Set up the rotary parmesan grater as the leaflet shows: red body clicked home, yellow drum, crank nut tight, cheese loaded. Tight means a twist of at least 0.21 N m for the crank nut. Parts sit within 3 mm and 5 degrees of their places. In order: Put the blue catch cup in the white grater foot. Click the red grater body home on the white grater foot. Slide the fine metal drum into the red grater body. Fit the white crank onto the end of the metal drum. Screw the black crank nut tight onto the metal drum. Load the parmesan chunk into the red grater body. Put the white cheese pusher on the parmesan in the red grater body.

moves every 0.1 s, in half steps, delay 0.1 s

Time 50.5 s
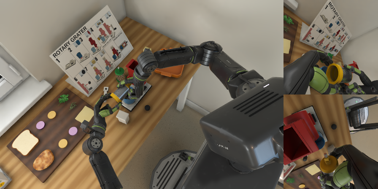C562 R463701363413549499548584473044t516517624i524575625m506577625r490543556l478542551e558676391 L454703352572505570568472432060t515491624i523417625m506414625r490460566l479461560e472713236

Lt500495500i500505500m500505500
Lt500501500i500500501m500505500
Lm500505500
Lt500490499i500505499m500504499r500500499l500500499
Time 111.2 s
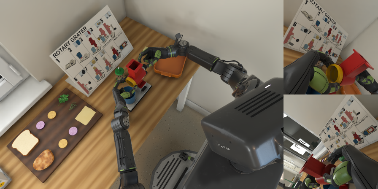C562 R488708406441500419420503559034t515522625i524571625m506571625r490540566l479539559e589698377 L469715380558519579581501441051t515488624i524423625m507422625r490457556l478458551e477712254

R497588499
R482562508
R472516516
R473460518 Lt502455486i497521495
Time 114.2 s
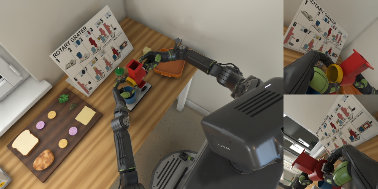C562 R487715406441499419419503559033t515523624i524571625m507572625r490540566l479539559e584700376 L469715380558519579581501441051t515489624i524423625m507423625r490457556l478458551e477711254

R499472498 Lt503455486
R498452496
R511476489502500499500
R521518483
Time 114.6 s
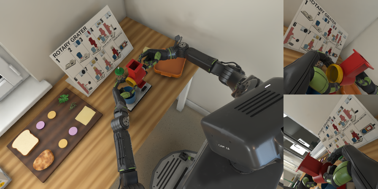C562 R487710406441499419419503559033t515523624i524571625m506572625r490540566l479539559e586699377 L469715380558519579581501441051t515489624i524423625m507423625r490457556l478458551e477711254

R514556488
R499580498m499496499
R482562508m499493499
R470516517
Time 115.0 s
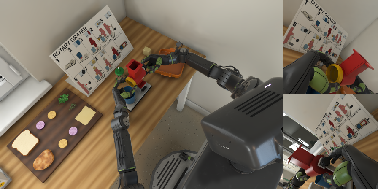C562 R489722405441499420420503559034t515523624i524573626m506572625r490540566l479539559e584702374 L469715380558519579581501441051t516489624i524423625m507423625r490457556l478458551e476711254

R473460518t500499501m500499500e483480522
R485422511m500501500
R506418498
R520430485t506505500
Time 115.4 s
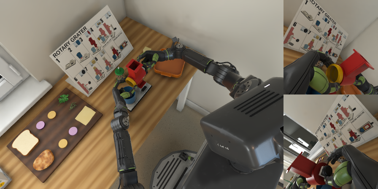C562 R484713408441500419419503559040t510516625i524571625m506571625r490540566l479539559e580699377 L469715380558519579581501441051t516489624i524423625m507423625r490457556l478458551e477711254

R529484477
R529536477
R514572488
R497586499
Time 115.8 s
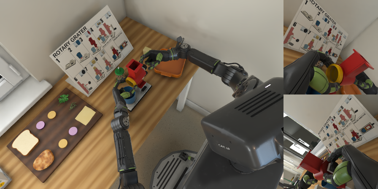C562 R490712404440500420420502560037t515522625i524571625m507577627r490540566l479539559e589699375 L469715380558519579581501441051t516488624i524423625m507423625r490457556l478458551e476711254

R482562508m499493499
R472518516
R473460518m500499500
R484424509m500501500e520478522
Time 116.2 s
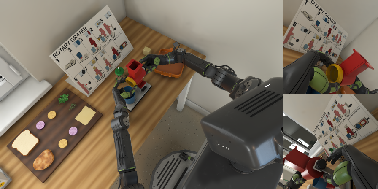C562 R485722407441499419419503559033t515522625i524571625m506571626r490540566l479539559e578702375 L469715380558519579581501441051t516489624i524423625m507423625r490457556l478458551e476711254

R506418498
R521430487
R529486477
R529536477
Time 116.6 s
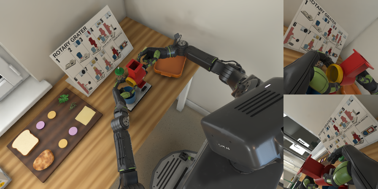C562 R487707406441500419419502559035t515522625i524571625m506572626r490540566l479539559e586698378 L469715380558519579581501441051t516489624i524423625m507423625r490457556l478458551e477711254

R514572488
R497586499
R482564508m499493498
R470518517m500498499
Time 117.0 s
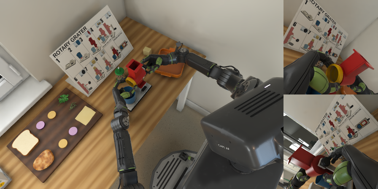C562 R488722405441499420420503559035t515522625i524573626m506573626r490540566l479539559e584702374 L469715380558519579581501441051t516489624i524423625m507423625r490457556l478458551e476711254

R473460518
R485424511e523476523
R507418497e551478518
R520428485
